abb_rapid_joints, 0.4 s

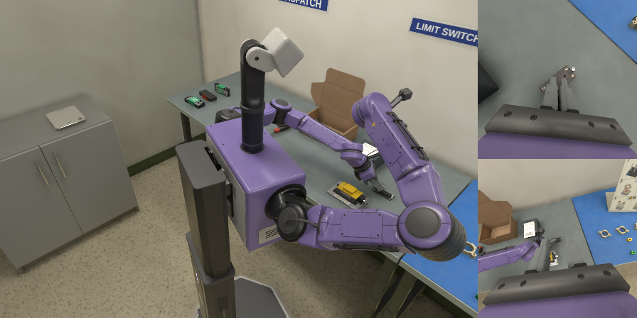R joints 143 54 78 128 64 86 40, 463 -116 388, 75 17 -64, 23 -97 0, 31. L joints 77 27 87 93 33 57 32, 605 -20 35, 56 -37 -74, -55 -83 0, 8. Torso joints 746. Base. Camera -270 -679 942, 30 72 -62, 92 -39 -2
T_ROB_R: MoveAbsJ [143.0,53.7,78.4,127.8,64.3,85.8,39.9], vmax, fine, tool0;
T_ROB_R: g_MoveTo 31.4;
T_ROB_L: MoveAbsJ [76.7,26.5,86.6,92.6,32.7,56.9,32.0], vmax, fine, tool0;
T_ROB_L: g_MoveTo 7.7;
Set_torso [746.0];
Set_base [0.0,0.0,0.0];

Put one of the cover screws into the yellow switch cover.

T_ROB_L: MoveAbsJ [79.0,29.1,88.4,97.5,34.1,60.8,30.0], vmax, fine, tool0;
T_ROB_L: g_MoveTo 0.0;
